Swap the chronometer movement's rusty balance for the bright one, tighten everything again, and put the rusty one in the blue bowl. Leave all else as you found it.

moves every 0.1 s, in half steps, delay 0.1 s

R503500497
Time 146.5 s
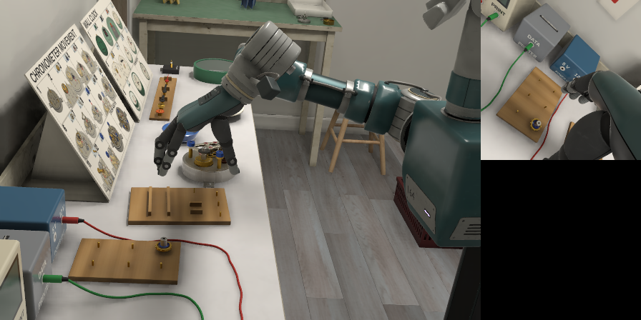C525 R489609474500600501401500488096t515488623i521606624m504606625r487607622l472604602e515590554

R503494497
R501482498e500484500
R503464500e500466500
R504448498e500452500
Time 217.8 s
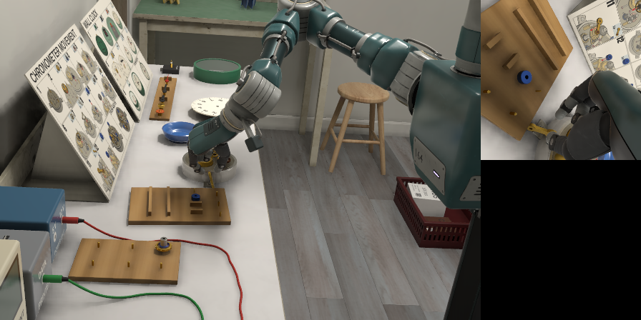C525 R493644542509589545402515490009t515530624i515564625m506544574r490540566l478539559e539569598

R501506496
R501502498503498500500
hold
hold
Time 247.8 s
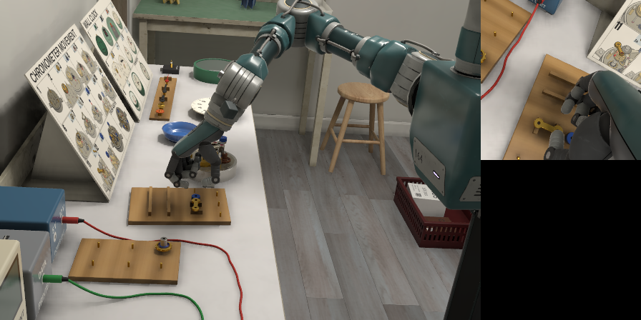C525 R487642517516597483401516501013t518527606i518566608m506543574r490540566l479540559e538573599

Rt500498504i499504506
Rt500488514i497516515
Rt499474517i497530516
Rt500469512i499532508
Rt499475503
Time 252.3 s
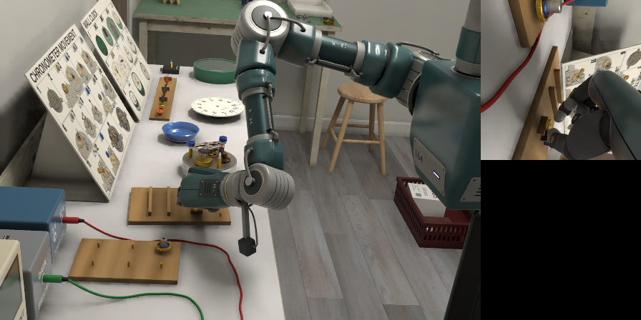C525 R488647511492561579401490497004t515533623i516560624m506544573r490540565l479539559e514567537

R501506511497500497500
R501508517495500496500
R500506516
R501506511498500499500t500499500
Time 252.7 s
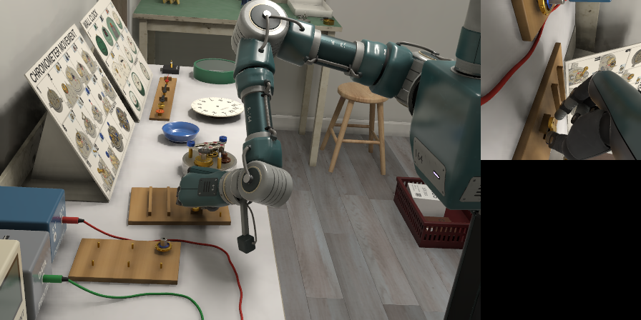C525 R487648513493563578400492498008t515531625i515563626m506544574r490540566l479539559e514567540

R500508506
R502506504
hold
hold
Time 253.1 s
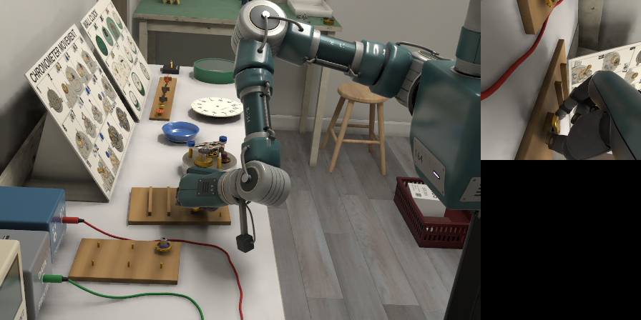C525 R487650515493563577400492497008t515530625i515563626m506544575r490540566l479539559e514568542

hold
Rt500506500i501494500
hold
Rt500506500i501494500
Rt500506500i500494500
Rt500506500i500494500
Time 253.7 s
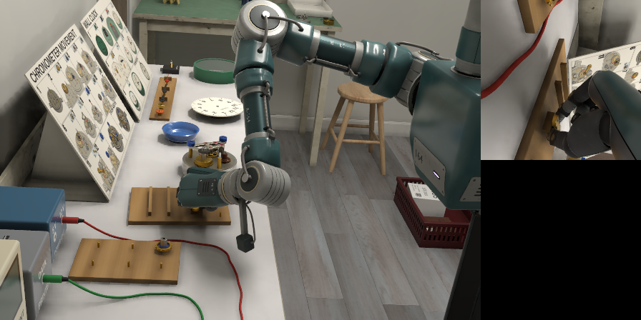C525 R487650515493563577400492498000t515535625i516557626m506544575r490540566l479539559e514568542

Rt500503498i500496498
Rt501507497i501492496m500500498r500501498l500500499
Rt502510496i502490496m500500497r500500497l501500497
Ri502491497m500500497r500500497
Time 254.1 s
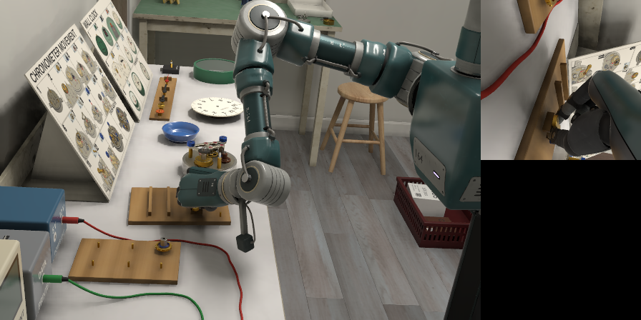C525 R487650515493563577400492498000t514536625i516555626m506544574r490540566l479539559e514568542

Rm500500497r500500497l501501497
Rm500500497r500500497
Rm500500497r500500497l500500498
Rm500500497r500500497l500500498
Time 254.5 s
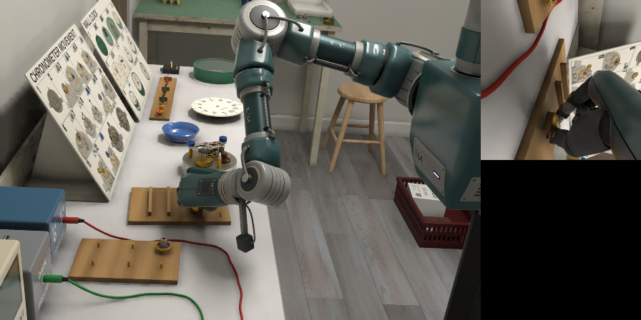C525 R487650515493563577400492498000t515537624i517555626m506544570r490540562l479540555e514568542

R501498498
R501492498m500500497r500501497l500501498
R501484498
R501480498t501508498i500492497m500500497l500501498
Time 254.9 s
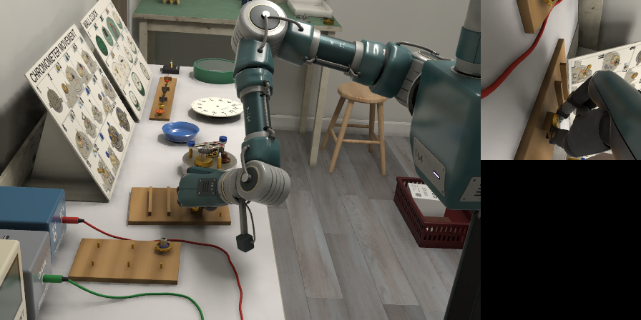C525 R487649515493563577400492497000t515537624i517555626m506544566r490540559l479540553e514567542

R501482498497500500500t501505499i500495498m500501499r499502500l500501500
R501486498492498501500m500500501r499501501l500500501
R501490498484498500500m500500502r500500502l500499502
R500490497479498500500m500500502e507484538
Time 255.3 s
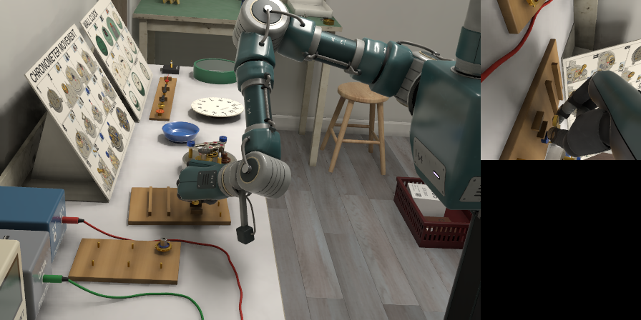C525 R487646515493565576400492497000t515536625i516555625m506544565r490542558l478541552e515565544

R497488497470498501500e511484549
R496486499465496501500
R496486499462496501500
R496486499462496501500
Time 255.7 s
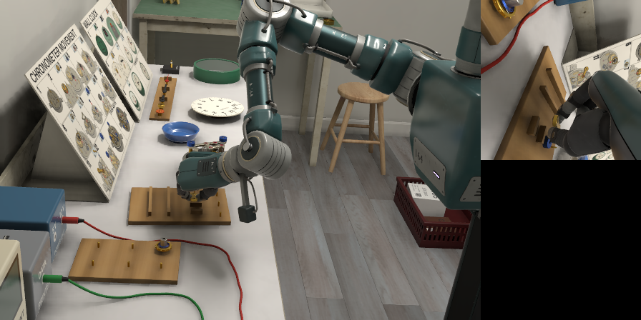C525 R486644514491578561400491497000t515537625i516556626m506544567r490541559l478540554e517562554

R494486498461496503500
R496490499460498500500
R496492499460498500500e528508575
R494494500460498497500e531512572
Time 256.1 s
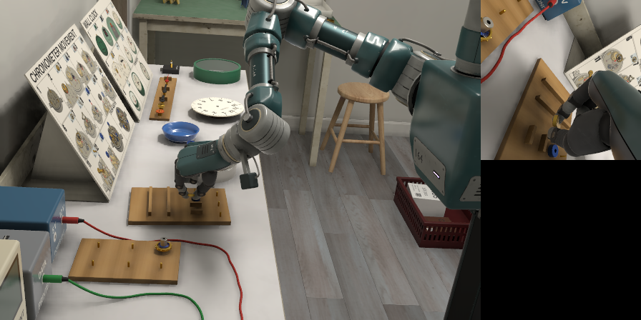C525 R485643513489592538401489497000t515537625i516556626m506544567r490541559l478540554e521563569

R494496500460498497500
R494498500460500494500
R497500500460500494500m500499501r500500501l501500501
R494500500461500496500
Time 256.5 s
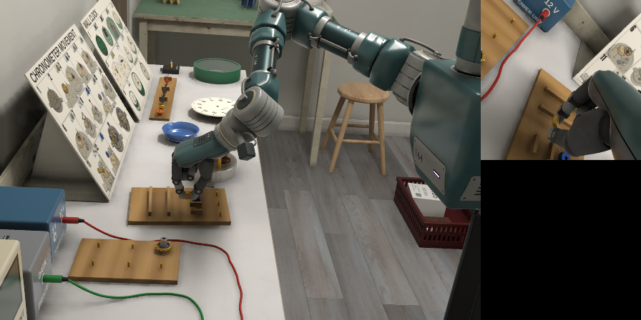C525 R483642512491599511400491499000t515537625i516556626m506544567r490541559l478540554e527566583

R494502500460500497500e536528553
R494502500459500496500
R496502499460500494500t501507498i501494498
R494502500460500494500i501493498m500501499r500500499l500500499
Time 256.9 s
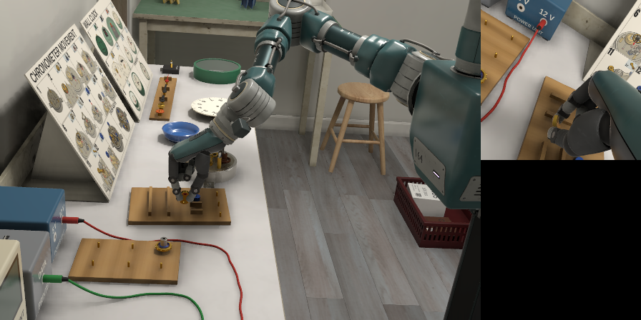C525 R482643512494598482400494501000t515537625i516556626m507543568r490541560l479540554e535572595

R494504500461500496500t501505498i501495498
R496506502461500496500t501506498
R497508500461500496500i501495499
R499510502466502497500i501494498
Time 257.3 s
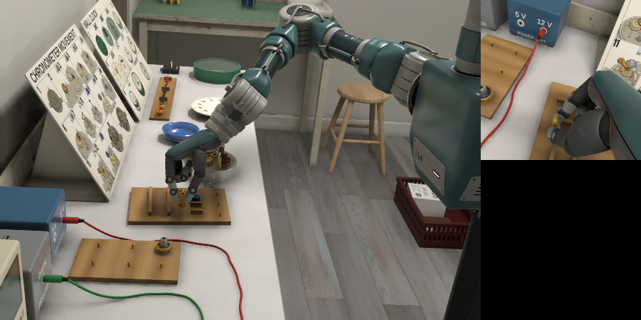C525 R481643511497590457400498502000t515537624i516556625m507544567r490541559l479540554e542579603

R500510503471502496500t500505499i500494499
R502508501479500497500m500500501l500500501e517510514
R503506500484500500500i501495498r500500501
R503504497492500501500
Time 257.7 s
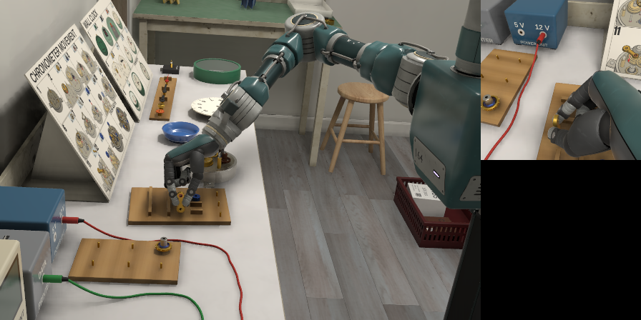C525 R480645511499579439400501503000t515537625i516556626m507544567r490541559l478540554e546583607

hold
hold
hold
R501502498
R501506498
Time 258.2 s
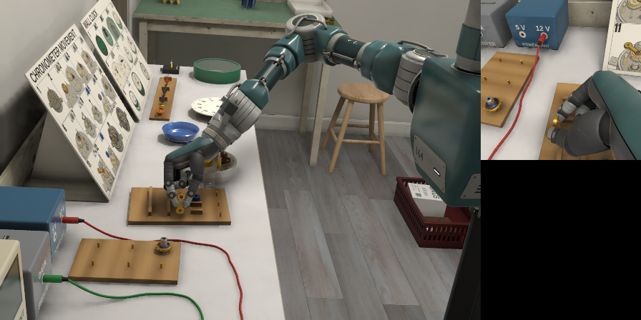C525 R480645511499577436400501503000t514537625i516556625m507545568r490541560l478540554e547584607

R501508498
R500506500
R500502503
R502502504
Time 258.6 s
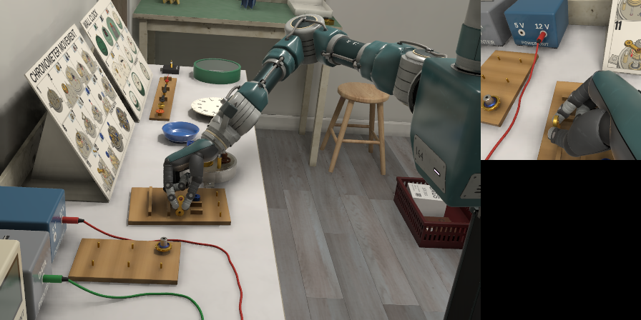C525 R480647511499577436400501503000t514537625i516556625m507545568r490541560l478540554e547585607

R502500507
R502502507
R500502506
R502502504
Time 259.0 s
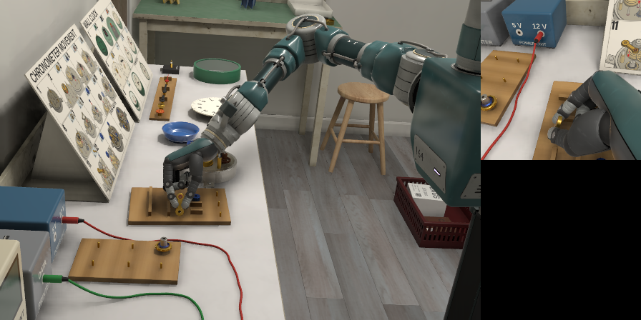C525 R480647512499577436400501503000t515537625i516556625m507545568r490541560l478540554e548585608

R502502504
R500502506
R500502506
R502502504
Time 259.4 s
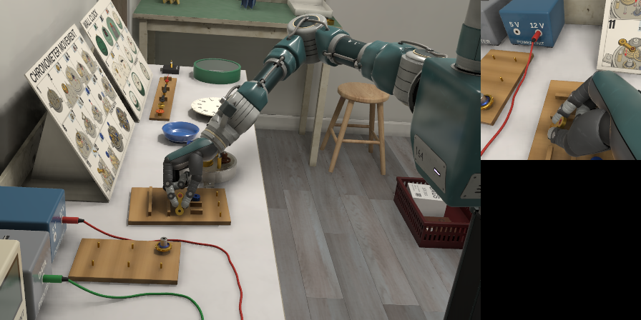C525 R479647514499577436400501503000t515536625i516555625m507545568r490541560l478540554e548585608

R503502503
hold
hold
hold
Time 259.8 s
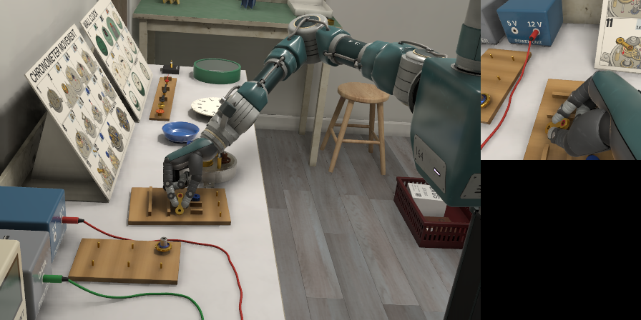C525 R479648515499577436400501503000t515536625i516556625m507545568r490541560l478540554e549585609

R503490497
R503482497
R507478498t501506498i500496499m500499500
R516482500
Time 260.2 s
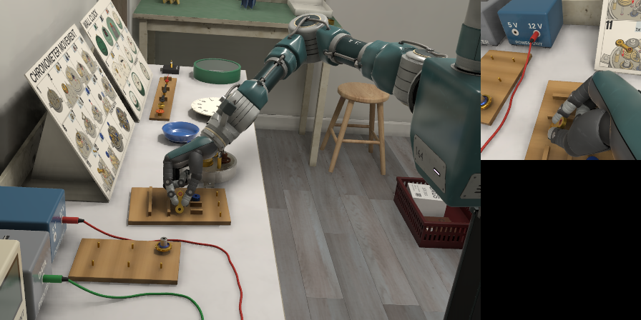C525 R479646515499577436400501503000t514536625i516556625m507545568r490541560l478540554e549584609

R527488502503500500500
R534494503
R534500503503500500500
R530504502503500500500
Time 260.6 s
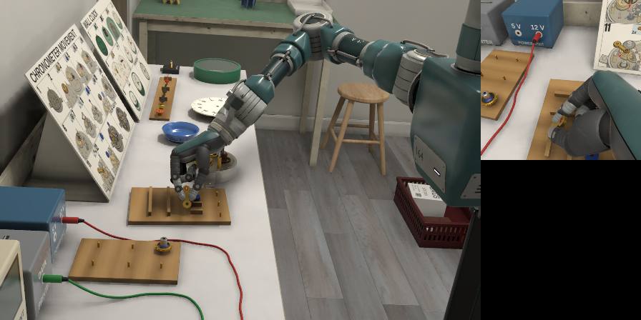C525 R484644515499578437400501503000t515537624i516556626m507544568r490541560l478540554e552584611

R518508500504500501500
R508510499
R503510500504498501500
R502510501i501494498
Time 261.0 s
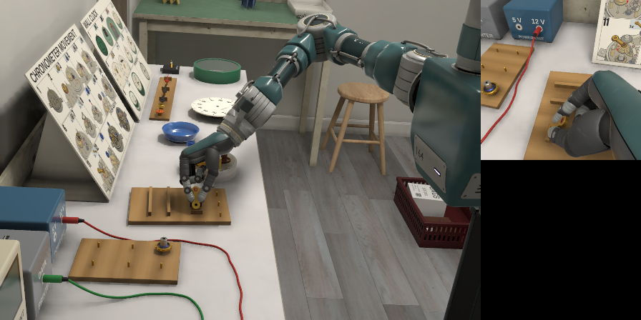C525 R487645516498579439400501503000t515537624i516556626m507544568r490541560l478540554e554585612

R502510501506500500500t501504499
R502508501
R502506501504500501500t501505499
R502508501504500501500
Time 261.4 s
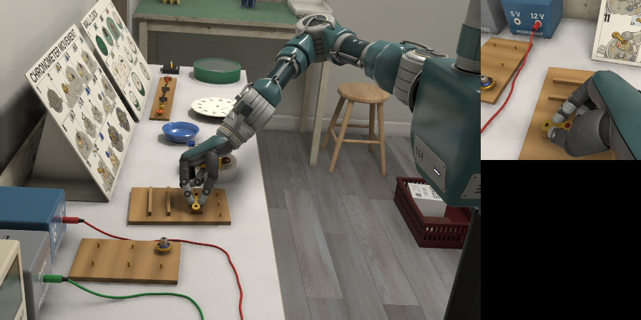C525 R487647517499581441400501503000t515537624i516556626m507544568r490541560l478540554e554585612

R503508500
R501506498503500500500
R501504498
hold
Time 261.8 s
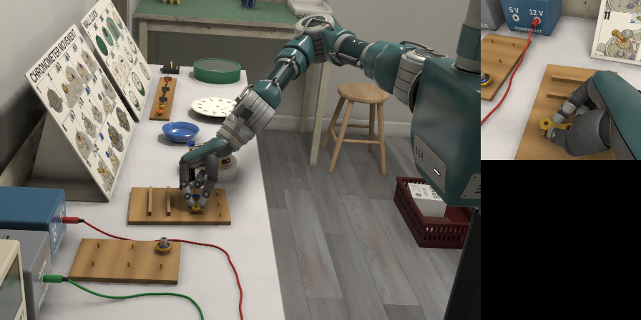C525 R487649517499582443400500503000t515537625i516556625m507544568r490541560l478540554e553585611

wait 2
Rt500503499i500498499
Rt499500500i500499500
Rt500499500i500501500
Rt500498500i500502500
Rt500498500i500502500
Rt500497500i499503500
Rt500493500i499508500m500500502r500500502l500500502
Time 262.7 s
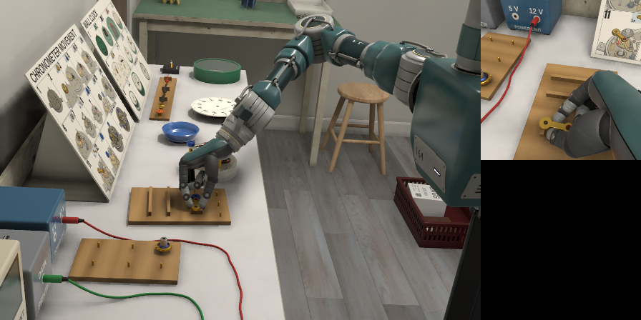C525 R487649517499582443400500503001t515534625i516558626m507544568r490541560l478540554e553585611

Rt500493500i499508500m500499503r500499503
Rm500499504r500499504l500500502
Rl500500502
Ri500501500m500500502r500500502
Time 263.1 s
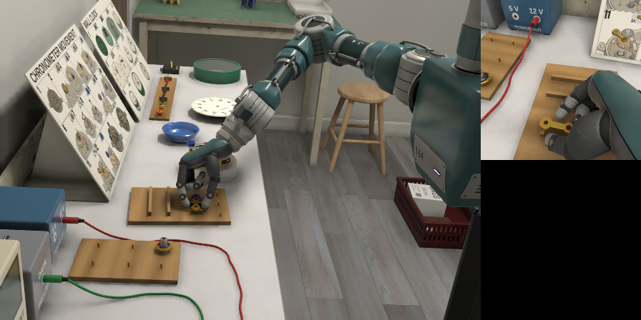C525 R487649517499582443400500503012t515527625i515566626m507543571r490540563l478540557e553585611

Rm500501502r500500502
Rl501500501
Rl501499502
Rl500499501
Rl500499501
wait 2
R503480497
R503460497502500501500
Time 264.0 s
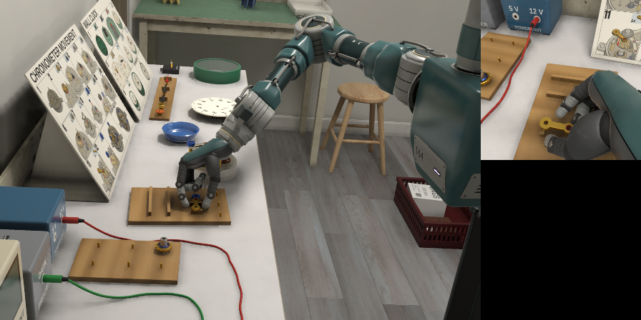C525 R487649517499582443400500503014t515527625i515567626m507544574r490540566l479539560e553585611

R501438498509494502500e506464500
R503430503519488503500t500501500e503452497
R509432521527482505500
R516448546529480506500i500499500
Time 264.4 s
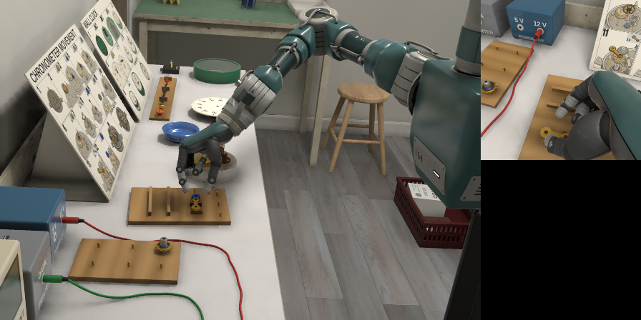C525 R487639518500585448400499499013t515527625i515567626m507544574r490540566l479539560e554579612

R524470571530478508500
R529484586529478509500
R531494593529478509500
R531496596529478509500t500501500i500499500
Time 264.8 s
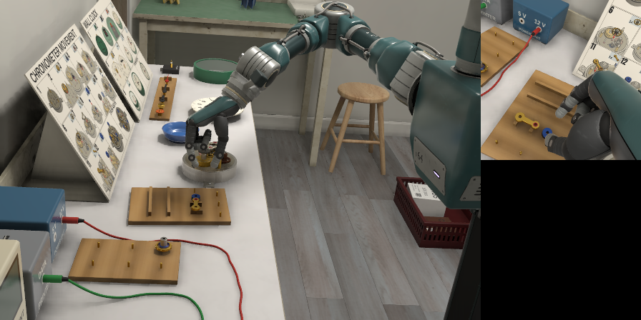C525 R491632531501594466401496484012t515528625i515566626m507544574r490540566l479539560e565578617

R532498594531478511500
R531498593529478509500
R527500582528480508500
R522502566525482508500
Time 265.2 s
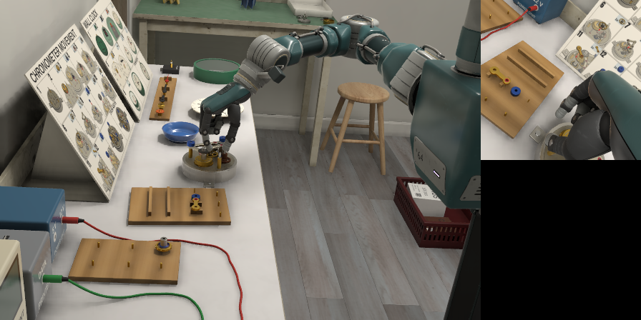C525 R498632552498599485405494468011t515528625i515565626m507544574r490540566l479539560e582586622

R516512543518488507500
R510518525510494504500
R505514510
hold
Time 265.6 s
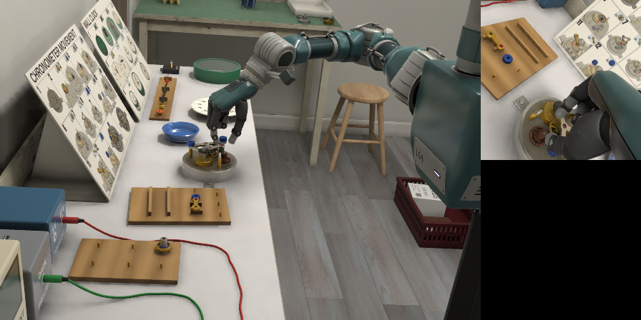C525 R501634562494600497409494459011t515528625i515565626m507544574r490540566l479539560e590590623

hold
hold
hold
R501514496
R502530494
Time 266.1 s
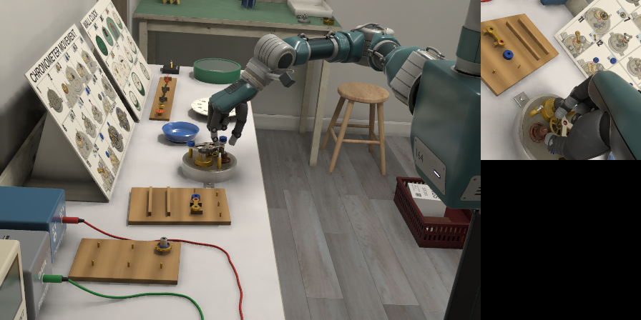C525 R501635563495600498409494459011t515528625i515565626m507544574r490540566l479539560e591590623

R502534494
R504528495
R503520497
R501514498
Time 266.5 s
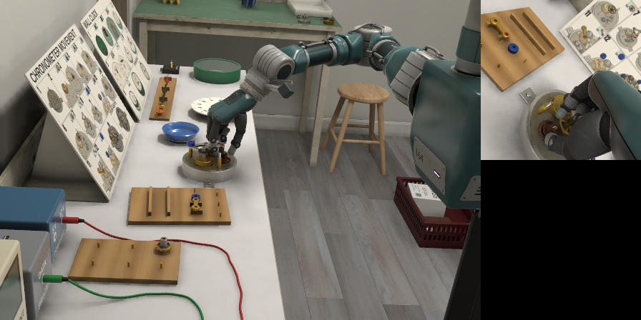C525 R501641562495600498409494459011t515528625i515565626m507544574r490540566l479539560e590590623

R501508498
hold
hold
Rt500504500i500497500
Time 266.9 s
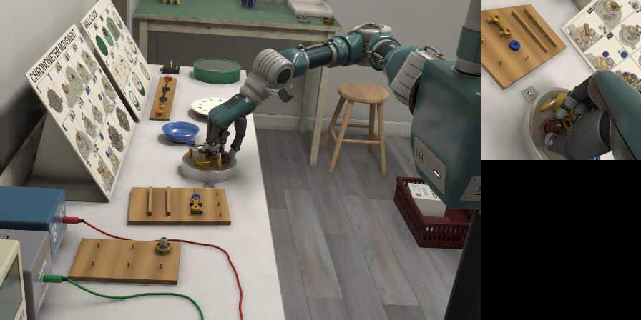C525 R501643562495600498409494459011t515529625i515565626m507544574r490540566l479539560e590590623

Rt500506500i500494500
Rt500506500
Rt500506500i501494500
Rt500501499i501494500
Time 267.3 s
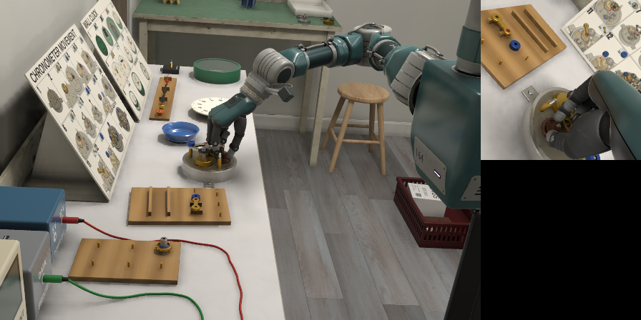C525 R501643562495600498409494459004t515533625i516559626m507544574r490540566l479539560e590590623

Ri501494500
Rt500505499i500497499
Rt501511497i501494497m500500499r500500499l500500499
Rt502517495i502489495m500500497r500500497l501500497
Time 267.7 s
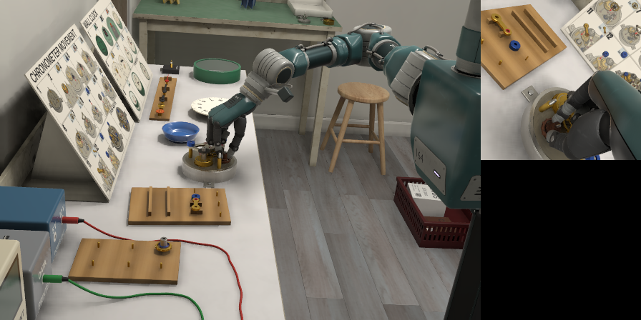C525 R501643562495600498409494459002t515533625i516556626m507544574r490540566l479539560e590590623

Rt502518494i503485494
Rm500500497r500500497l501501497
Rm500500497r500500497l501501497
Rm500500497r500500497
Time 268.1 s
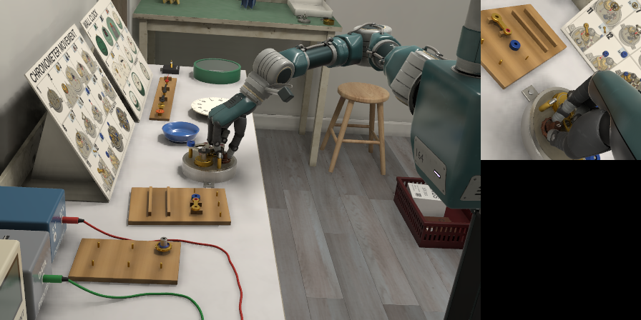C525 R501643562495600498409494459002t514534625i517557626m507544570r490540563l479539556e590590623

Rm500500497r500500497l500500498
hold
Rm500500497r499500497l500500498
R501494498
R501486498m500500497r500501498l500501498
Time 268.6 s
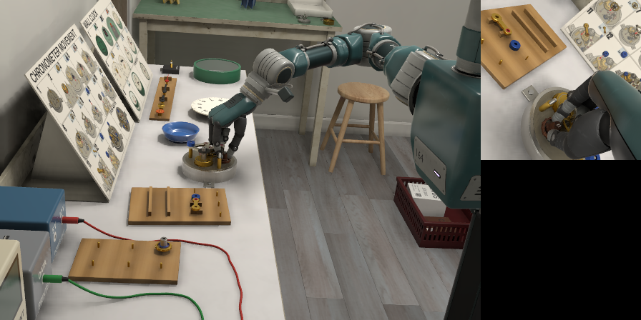C525 R501643562495600498409494459002t514534625i517557626m507544565r490540558l479540553e590590623

R500478497
R501474496
R501472496m500501499r499501499l500501499
R501474496
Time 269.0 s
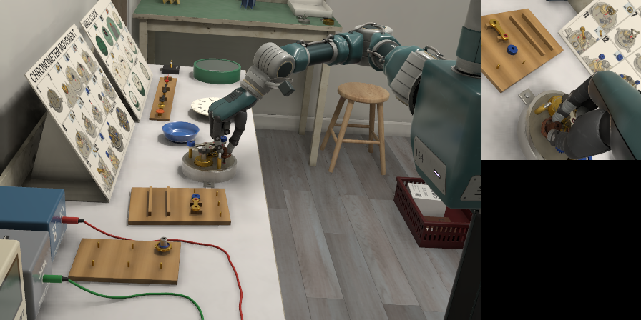C525 R501639562495600498409494459002t513534625i517557626m507544563r490541557l479541551e590590623

R501472498
R500468497r500502499
R492464512500498500500e504510498
R480462535500496500500
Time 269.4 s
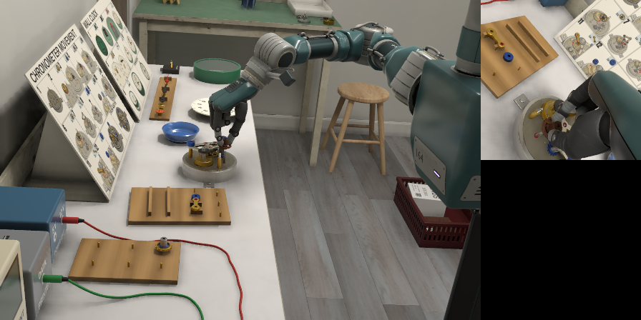C525 R501633562495600498409494459002t513534625i517557626m507545563r490542556l478542551e590589623

R466466563500496500500
R455480583500494500500
R449488593500494500500
R447492595
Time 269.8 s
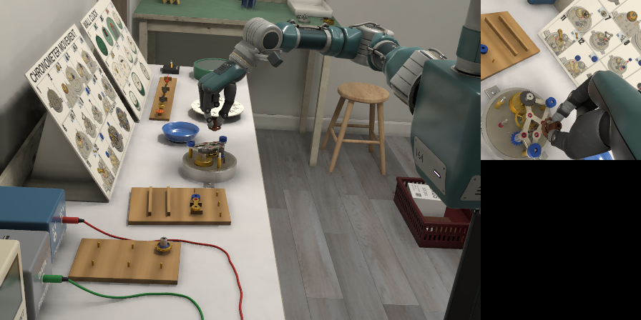C525 R493628576495600497411494456002t513534625i517557626m507545563r490543556l478542550e590590623

R447492595500496500500
R447492595502494501500
R447490595502494501500
R449492593502496501500
